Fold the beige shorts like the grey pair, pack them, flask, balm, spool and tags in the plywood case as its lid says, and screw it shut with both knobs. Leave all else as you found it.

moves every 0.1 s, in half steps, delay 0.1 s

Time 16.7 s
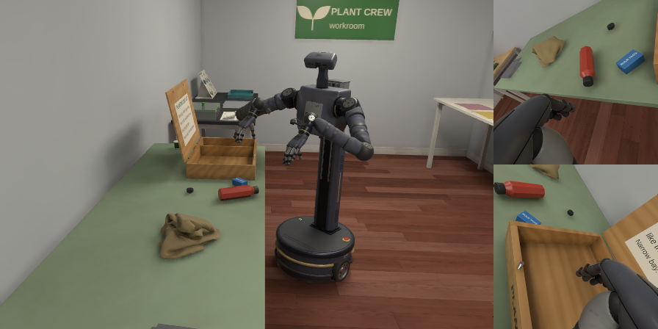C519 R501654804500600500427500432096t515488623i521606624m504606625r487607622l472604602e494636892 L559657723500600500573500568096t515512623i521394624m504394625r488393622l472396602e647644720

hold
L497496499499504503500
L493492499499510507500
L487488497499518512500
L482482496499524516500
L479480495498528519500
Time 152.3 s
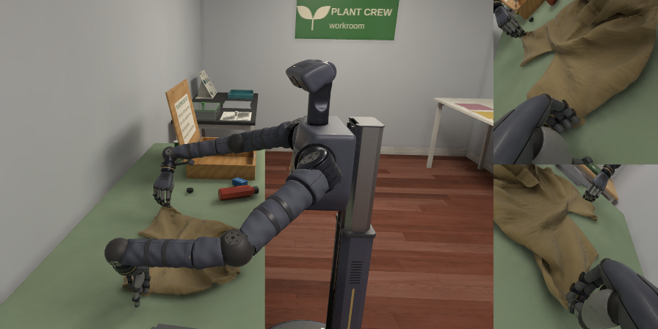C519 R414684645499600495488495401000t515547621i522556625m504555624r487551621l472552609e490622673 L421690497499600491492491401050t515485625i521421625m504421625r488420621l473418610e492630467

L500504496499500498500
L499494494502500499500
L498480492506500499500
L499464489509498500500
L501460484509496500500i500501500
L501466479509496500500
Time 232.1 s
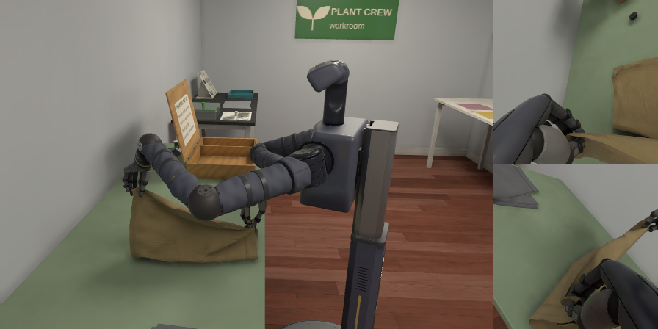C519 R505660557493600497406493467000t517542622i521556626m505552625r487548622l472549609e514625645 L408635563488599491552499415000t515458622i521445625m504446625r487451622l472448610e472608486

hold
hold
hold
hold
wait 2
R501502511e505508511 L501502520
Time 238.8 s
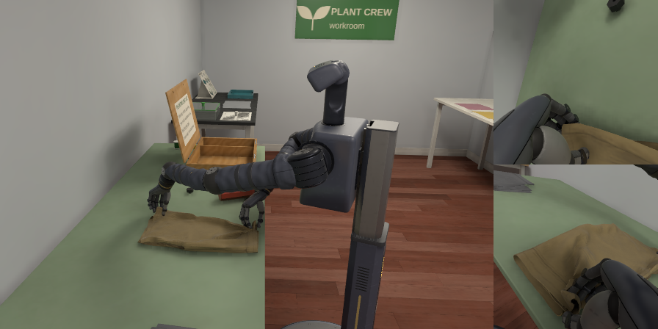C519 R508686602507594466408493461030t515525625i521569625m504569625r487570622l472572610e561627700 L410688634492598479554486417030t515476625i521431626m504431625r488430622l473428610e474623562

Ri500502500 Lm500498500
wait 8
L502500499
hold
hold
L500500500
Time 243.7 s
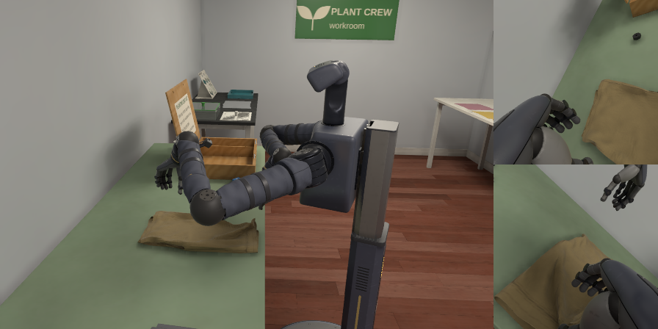C519 R505662590493600496401493485057t515511625i521583625m504583625r487583622l473586610e525615676 L436635571500600500570500429051t515486625i521420626m504420625r488419622l472417610e476609479

R504540482502504499500t500499500i500501500m500501500r500501500 L518496408500508500500
R504542482503504501500 L520500407500508500500
R504544485t500499500i500501500m500501500r500501500l500501500 L519500405500510500500
R504542487503502501500 L518500410499510498500
R503538487501504502500 L517498418499508498500
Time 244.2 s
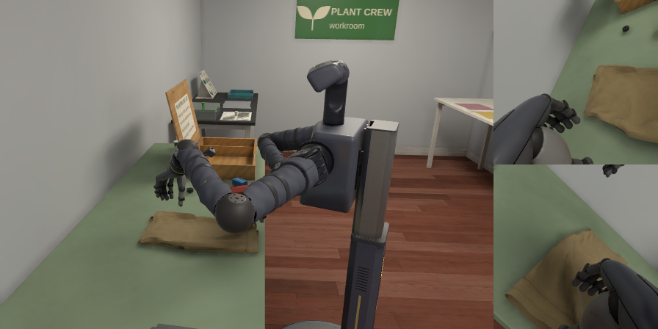C519 R506674585493600499401493488059t515510625i521584625m504584625r487584622l473587610e523623670 L441635546500600500564500423051t515486625i521420626m504420625r488419622l472417610e496602459

R503534487 L515498427500506500500
R504530489502502499500e496514484 L511500438500506500500
R502516495 L508500462
hold
hold
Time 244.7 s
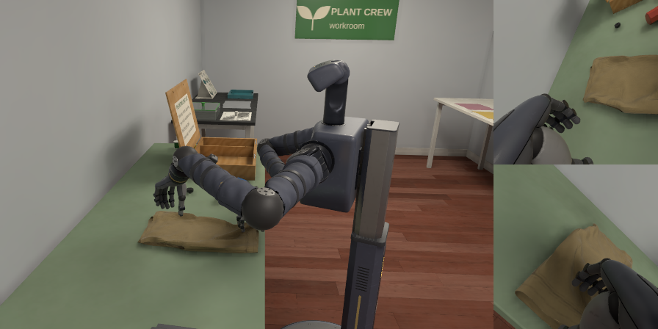C519 R506680583493600500401493490059t515510625i521584625m504584625r487584622l473587610e523626666 L443635532500600500561500421051t515486625i521420626m504420625r488419622l472417610e507595452

hold
R500500500
hold
R502504499
R502510499
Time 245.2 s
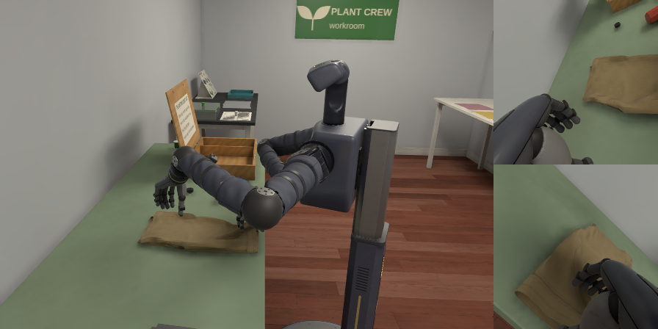C519 R506680583493600500401493490059t515510625i521584625m504584625r487584622l473587610e523627666 L443635533500600500561500421051t515486625i521420626m504420625r488419622l472417610e507595452

R502520499
R504528498
R504534500
R503538501
R501534502e504510498
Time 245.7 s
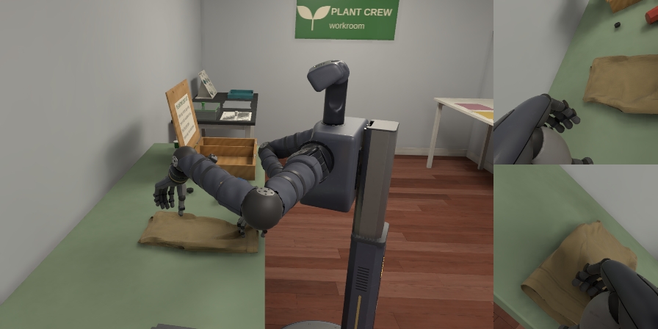C519 R507688583493600500401493490059t515510625i521584625m504584625r487584622l473587610e525631666 L443635533500600500561500421051t515486625i521420626m504420625r488419622l472417610e507595452

R500526500
R500516500
R502508499
hold
Rt501499500
Rm501500500
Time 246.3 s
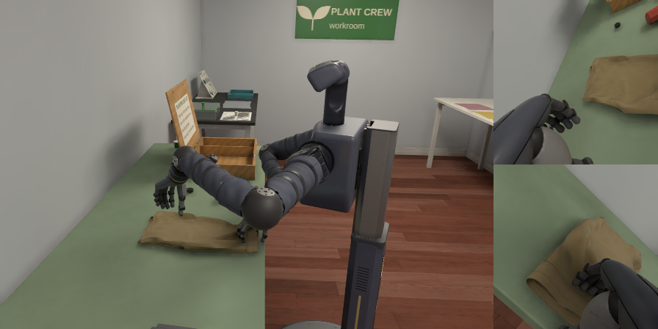C519 R507691583494600499401493490059t514510624i521584625m504584625r487584622l473587610e525632665 L443635533500600500561500421051t515486625i521420626m504420625r488419622l472417610e507596452

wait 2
Rt501505500i500495500m500495500r500495500l500494500
Rl500490500 L500500500
Ri500495500r500495500
Rt501505500i500495500m500495500r500495500l500498499
Ri500495500m500495500r500495500l500499500
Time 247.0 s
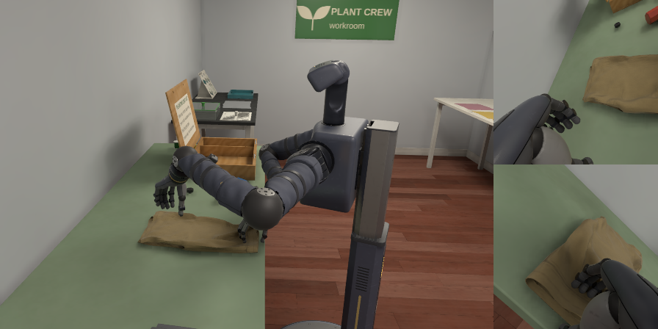C519 R507691583493600499401493490053t514512624i521579625m504580625r487579622l473577609e525632665 L443635533500600500561500421051t515486625i521420626m504420625r488419622l472417610e507596452

Rt501505500i500495500m500495500
Rt500505500l500499500
Rt500505500
Rt500502500i500499500m500499500r500497500l500497500
Rt501511498i499494499m500497499r500495500l500495500
Rt502520497i499489499m500494499
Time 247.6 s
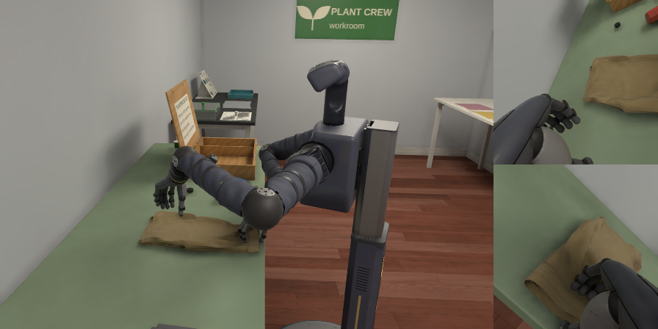C519 R507691583493600499401493490046t515516624i521576625m504576625r487574622l472576609e525632665 L443635533500600500561500421051t515486625i521420626m504420625r488419622l472417610e507596452

Rt502522496i499487498m500493499r500497500l500497500
Rt501513497m500494499r500496500l500497500
Rt500508498i500491498m500493499r500494500l500494500
Rt501510497i500489498m500492499r500494500l500494500
Rt501511497m500493499l500495500
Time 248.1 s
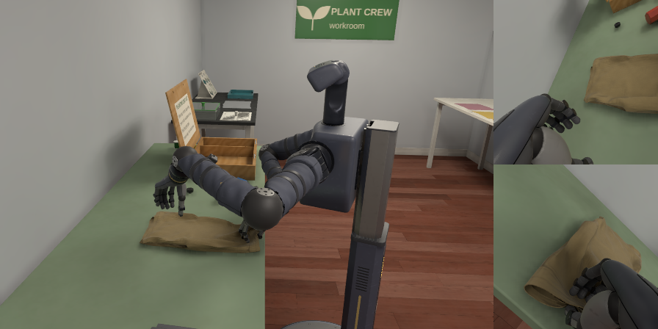C519 R506691583493600499401493490014t516537621i520565624m504568624r487566622l472568609e525632665 L443635533500600500561500421051t515486625i521420626m504420625r488419622l472417610e507596452

Rt501511497i500490498m500494499r500496500l500496500
Rt501510497i500490497m500494499r500495500l500496500
Ri500489497l500496500
Rt501510496i500489497m500495499r500496500l500496500
Rt501511496i500488497m500495499r500497500
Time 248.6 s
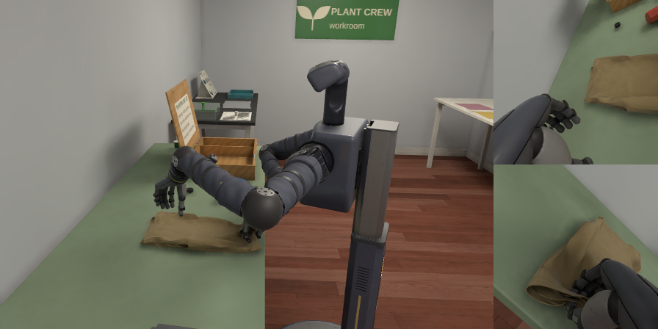C519 R506691583493600499401493490004t516541620i521561624m504561623r487560622l472562609e525632665 L443635533500600500561500421051t515486625i521420626m504420625r488419622l472417610e507596452

Rt501512495m500494499r500497500l500497500
Rt501513495i499488496
Ri499487496m500494499r500497500l500498500
Rt501514494l500498500
Ri499486495m500493498
Rt501515494i499486495r501498499l500498500
Rt501516494
R503504501i500486495m501493498r500498500
R501498502i500485495r500498500
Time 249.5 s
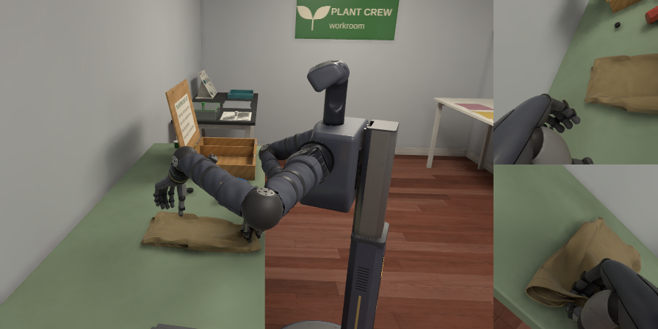C519 R506691583493600499401493490003t516541621i520560625m503559625r488555622l472556609e525632665 L443635533500600500561500421051t515486625i521420626m504420625r488419622l472417610e507596452

R501490502l501499500
R498476501t501517493i499485495m500492497r500498500l501498500
R496462500i499485495r500498500
R491456500t501518492
R489456501i499484494m501492497r500498499l500499500e487472502
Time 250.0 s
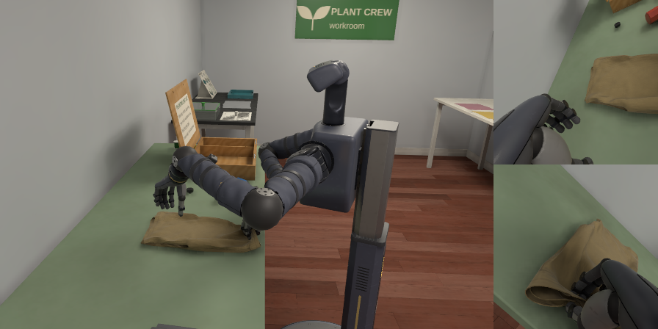C519 R506685583493600500401493490002t516541622i521558626m503557625r487553622l473554609e524629666 L443635533500600500561500421051t515486625i521420626m504420625r488419622l472417610e507596452

R487456500t501519492e487470502
R484458499l500499500e490472503
R487464500i499484494r500499500e494478501
R491472500l500499500e495484503
R496484500t501520492r500499500e496492502
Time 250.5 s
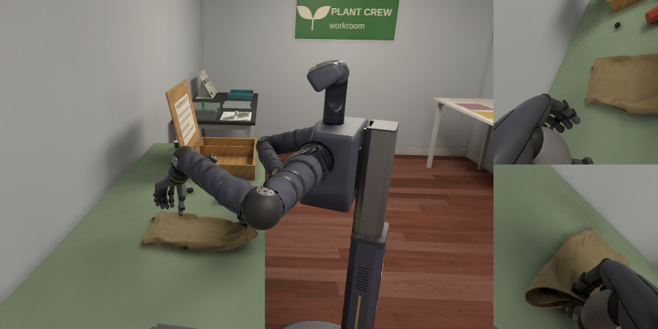C519 R502675583493600500401493490002t516541622i521558626m504557626r487551621l473553609e521622667 L443635533500600500561500421051t515486625i521420626m504420625r488419622l472417610e507595452

R498494501m500492497e498496501
Rm500491496r500499500l500499500
Ri499483493r500498500
Rt502521491i499482493l500499500
hold
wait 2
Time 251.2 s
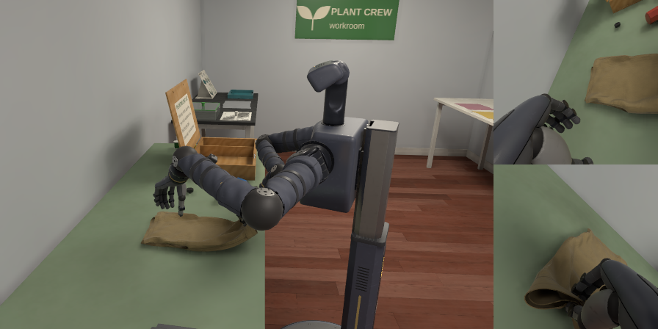C519 R501673583493600500401493490001t516541623i519558626m503556626r487549622l473551609e521622667 L443635533500600500561500421051t515486625i521420626m504420625r488419622l472417610e507596452

R487484500m501491496
R473468500499500498500
R464458500500502496500
R458454501501502493500
R451450500l500499500
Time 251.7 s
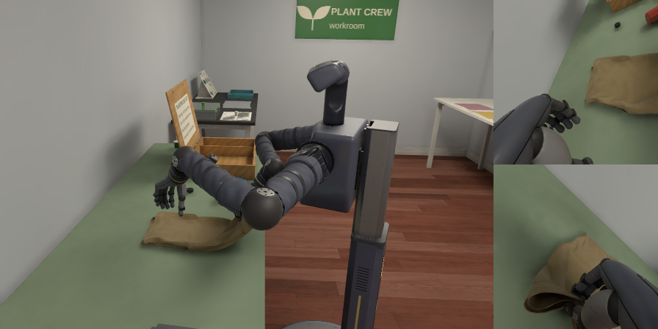C519 R494665583496600500400496491001t516541623i519558626m503556626r487549622l473551609e520617667 L443635533500600500561500421051t515486625i521420626m504420625r488419622l472417610e507596452

R446452500500500496500e491460500
R443456502500500496500e491462496
R438458502501502497500e491468496
R436464501501502497500e491476491
R433468500e492478493
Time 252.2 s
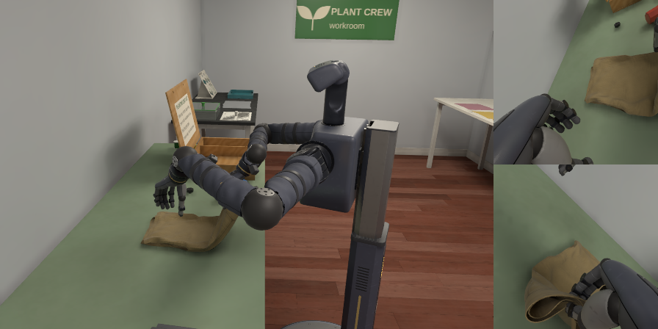C519 R479654584500600500400500491001t516541623i519558626m503556626r487549622l472550609e517608666 L443635533500600500561500421051t515486625i521420626m504420625r488419622l472417610e507596452

R432474503499500498500e493482490
R431478501499500498500e491488482
R431484501e490488480
R437488503501500497500
R445490503
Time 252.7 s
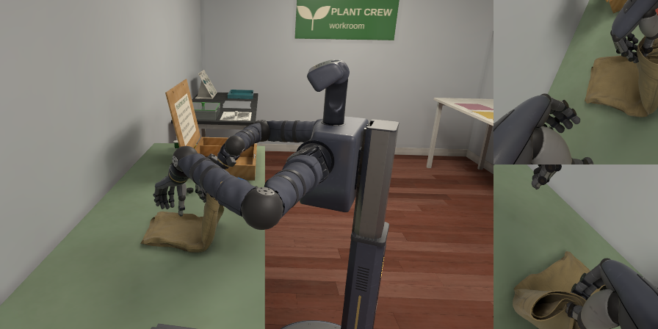C519 R460649584503600500400503491001t516541623i519558626m503556626r487549622l472550609e515604662 L443635533500600500561500421051t515486625i521420626m504420625r488419622l472417610e507596452

R455492500
R473494500
R491496500
hold
hold
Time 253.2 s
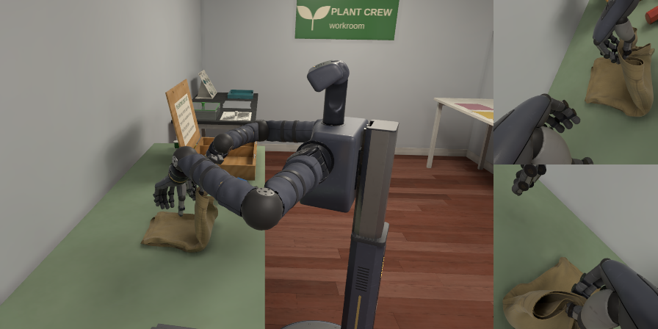C519 R454648584503600500400503491001t516541623i519558626m503556626r487549622l472550609e514604659 L443635533500600500561500421051t515486625i521420626m504420625r488419622l472417610e507596452

R501500502500502500500
R502500504 L499500503 B500500501
R502500504 L500500504 B500500503
R500500504 L500500504 B500500505
R500498504 L498500505500502500500 B500500507
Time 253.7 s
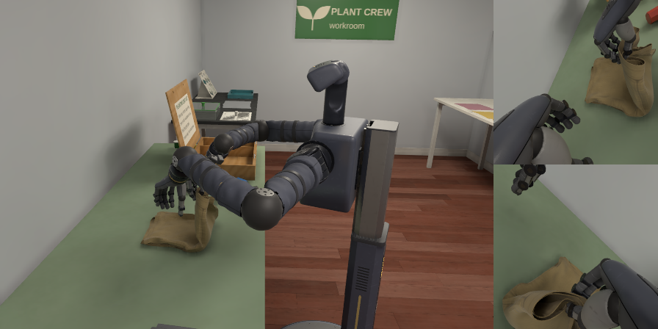C519 R454648584503600500400503492001t516541623i519558626m503556626r487549622l472550609e513604659 L443635533500600500562500421051t515486625i521420626m504420625r488419622l472417610e507596452

R502498508500502500500 L497500508 B500500509
R501498511500504500500 L497500513500502500500 B500500511
R503500514500504500500 L496498515500504500500 B500500513
R503500519500504500500 L496498520500504500500 B500500514
R503500523500504500500 L494500523500504500500 B500500516
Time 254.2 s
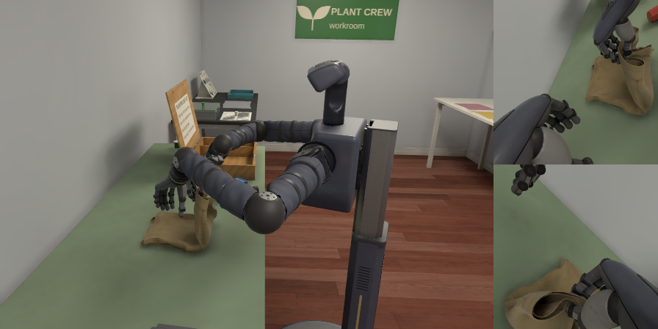C519 R454648582503600500401503490001t516541623i519558626m503556626r487549622l472550609e510604659 L444635530500600500563500422051t515486625i521420626m504420625r488419622l472417610e509598450

R504498525500506500500 L492500529500506500500 B500500517
R503498528500506500500 L492500529500506500500 B500500519
R502500530500506500500 L491500531500506500500 B500500520
R505500531500506500500 L490500534500508500500 B500500521
R504500534500508500500e509496522 L490500538500508500500 B500500521
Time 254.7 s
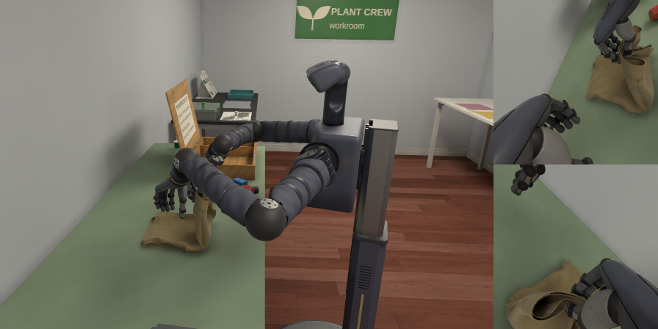C519 R454648581503600500401503489001t516541623i519558626m503556626r487549622l472550609e506604659 L444635528500600500563500423051t515486625i521420626m504420625r488419622l472417610e509602450

R503498537500508500500e510494524 L489498541500508500500 B500500522
R502498539502510499500e511496526 L489500541500508500500 B500500523
R505500540500510500500e511500526 L488500542500508500500 B500500524
R505500540500508500500e512496532 L488500542500510500500 B500500525
R503500541500508500500 L489500544500510500500e462514526 B500500525
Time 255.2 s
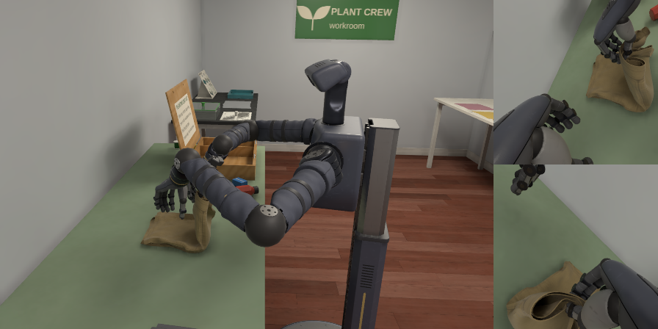C519 R454648580503600500401503488001t516541623i519558626m503556626r487549622l472550609e502604660 L445635527500600500564500423051t515486625i521420626m504420625r488419622l472417610e509607450

R503498541500510500500 L488498547501510502500 B500500524
R506496542500510500500 L487498549501510502500 B500500524
R506500544500510500500 L487502549500510500500 B500500524
R503498546500510500500 L485500546500508500500 B500500524
R502500544502510499500 L487500545500508500500 B500500523
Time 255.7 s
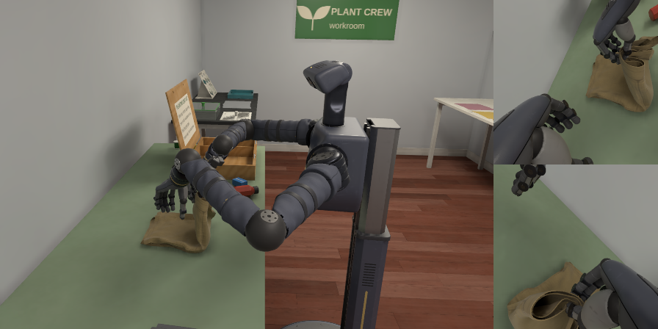C519 R454648580503600500401503488001t516541623i519558626m503556626r487549622l472550609e497603661 L445635527500600500564500423051t515486625i521420626m504420625r488419622l472417610e509609451

R503498541502508499500 L487500545500510500500 B500500522
R505498540500508500500 L489498544500510500500 B500500521
R505500540500508500500 L488498542500508500500 B500500521
R504500538500508500500 L489500541500508500500 B500500520
R505500536500508500500 L489500539501508502500 B500500518
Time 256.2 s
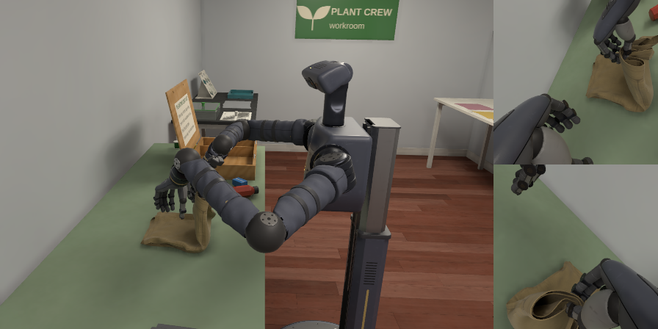C519 R454648580503600501401503488001t516541623i519558626m503556626r487549622l472550609e494604662 L445635528500600500564500423051t515486625i521420626m504420625r488419622l472417610e510611453

R504500534500508500500 L490500538501508502500 B500500516
R503500532500508500500 L491500536500508500500 B500500515
R502498530500508500500 L491500531500506500500 B500500513
R503498528500506500500 L492500529500506500500 B500500512
R503498523500504500500 L493500526500506500500 B500500510
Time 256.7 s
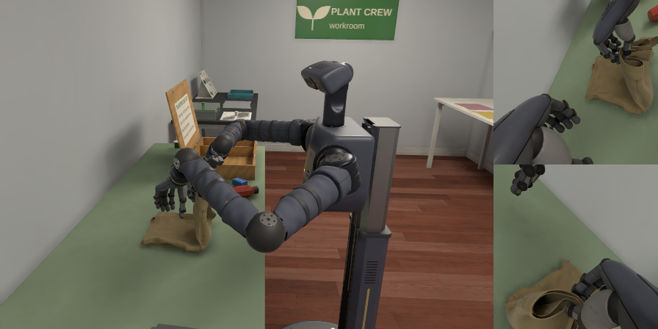C519 R454648582503600500401503490001t516541623i519558626m503556626r487549622l472550609e492604664 L444635530500600500563500422051t515486625i521420626m504420625r488419622l472417610e509612455

R502500521500504500500 L494498523 B500500508
R503500519500504500500 L495498521500504500500 B500500506
R503498514500504500500 L496500515 B500500504
R501498511 L497500513500502500500
R500498509502502499500e503492510 L498500510500502500500
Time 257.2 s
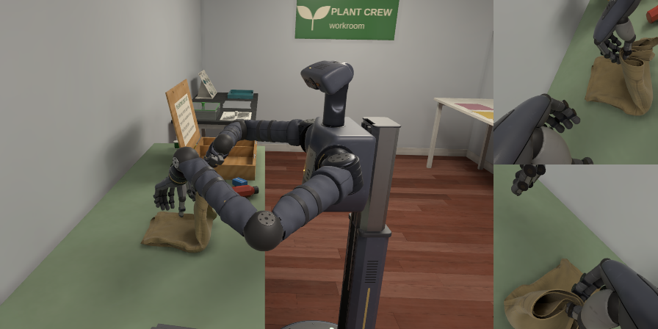C519 R454648583503600500400503491001t516541623i519558626m503556626r487549622l472550609e492604666 L444635532500600500562500422051t515486625i521420626m504420625r488419622l472417610e508612457

R502500508e503492505 L499500507e496494502
R500498504500502500500 L498500505
R501500502 L499498503
R501500502
hold
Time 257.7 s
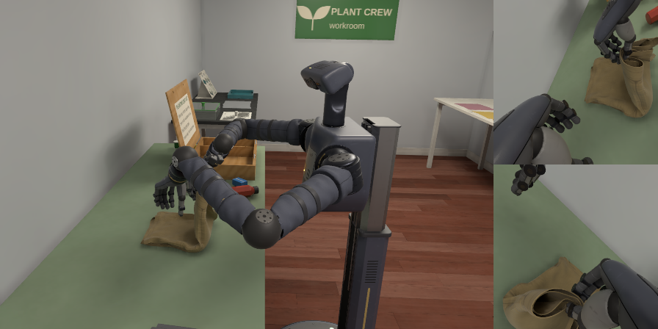C519 R454648585503600500400504492001t516541623i519558626m503556626r487549622l472550609e492604667 L443635533500600500561500421051t515486625i521420626m504420625r488419622l472417610e507611458

hold
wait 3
R484504499
R464508500
R450510498501500497500
R445512497
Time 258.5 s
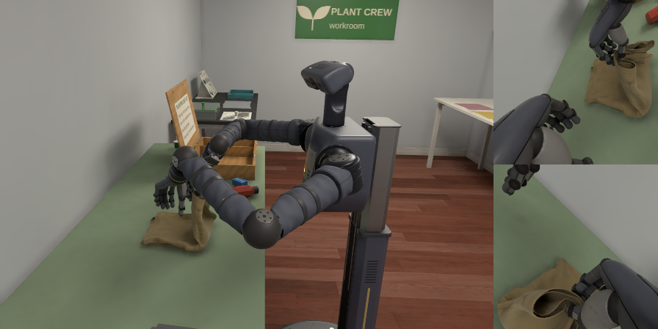C519 R448649585504600501400504492001t516541623i519558626m503556626r487549622l472550609e491604665 L443635533500600500561500421051t515486625i521420626m504420625r488419622l472417610e507611458

R440514497499498498500
R436516498499498498500
R436518501501500497500
R437524500e489506474
R439526499499500498500e489504474
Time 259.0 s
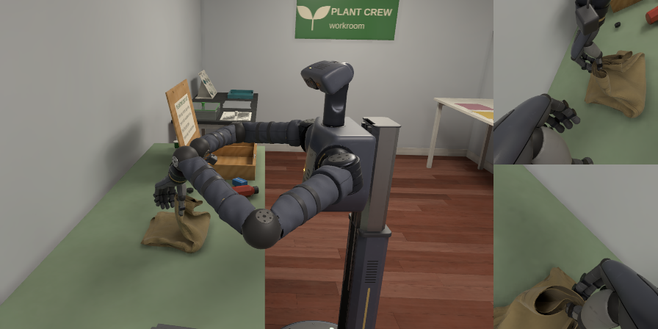C519 R431654585507600501401507491001t516540623i519558626m503556626r487549622l472550609e489606659 L443635533500600500561500421051t515486625i521420626m504420625r488419622l472417610e507611458

R440528501499500498500e491510473
R443532502499502498500e488510468
R445536501
R446538500501500497500
R451542500
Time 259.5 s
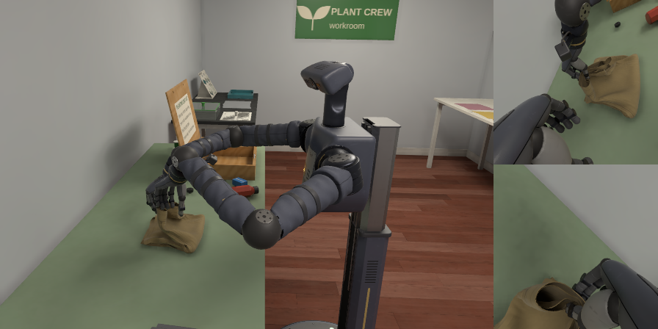C519 R415664585510599501401511492001t516540623i519558626m503556626r487549622l472550609e486610650 L443635533500600500561500421051t515486625i521420626m504420625r488419622l472417610e507612458

R455548500
R460550500499502498500
R467550501501502497500
R473550500501502497500
R479548499
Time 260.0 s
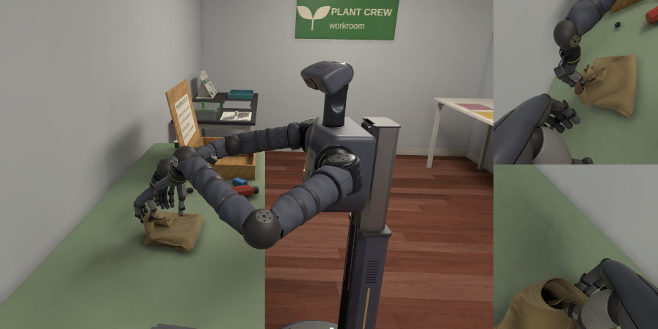C519 R405677585513599501401514493001t516540623i519557626m503555626r487549622l472550609e484616639 L443635533500600500561500421051t515486625i521420626m504420625r488419622l472417610e507612458

R487538500500500500500
R494522501
hold
hold
hold
hold
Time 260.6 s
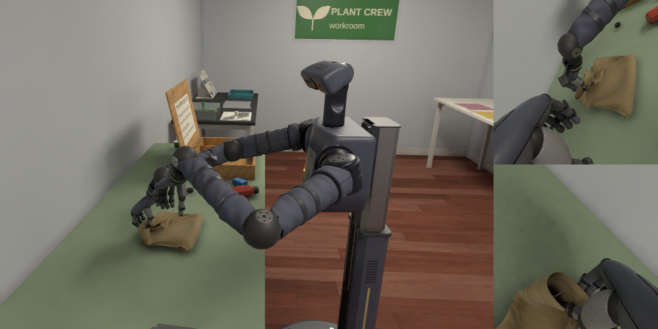C519 R404683585514599501401514493001t516540623i519557626m503555626r487549622l472550609e484619635 L443635533500600500561500421051t515486625i521420626m504420625r488419622l472417610e507612458

Rt502521491i500483494l500501500
Rt501512495i501490496m501496498r500504500l499505500
Rt500500499i501498498m501502499r500508500l500509500
Rt499494501i501503499m501505500r500511500l500510500
Rt499493501l501506500
Rt499493501i501503500m500504500l500505500
Rt499491501i501506500m500506500r500507500l500508500
